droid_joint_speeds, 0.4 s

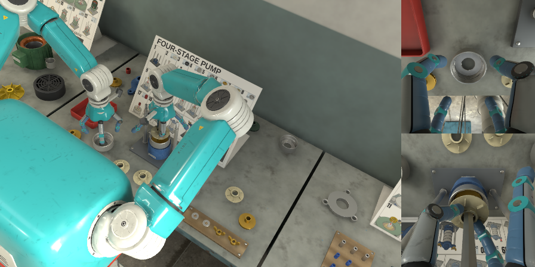R joints 118 33 -104 93 119 -65 27, 441 -39 120, 0 0 -100, 70 72 0, 22, tips 0 -18 123, 84 0 118, 0 18 123, -83 0 118. L joints 112 49 -105 125 -79 60 46, 346 128 76, 0 0 -100, 71 -70 0, 81, tips 0 47 123, 47 0 124, 0 -47 123, -47 0 123. Torso joints 364. Base. Camera -220 -506 1004, 61 30 -74, 56 -82 13

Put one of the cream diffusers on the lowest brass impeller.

[0.00, 0.00, 0.00, 0.01, 0.00, 0.01, 0.01, 0.81, 0.000, -0.016, 0.004, -0.011, 0.000, 0.007, 0.000, 0.021, 0.007, 0.000, 0.000, 0.000, -0.12, -0.08, -0.08, -0.03, -0.19, -0.08, 0.08, 0.36, 0.000, 0.000, 0.000, 0.000, 0.000, 0.000, 0.000, 0.000, 0.000, 0.000, 0.000, 0.000, 0.000, 0.000, 0.000, 0.000]
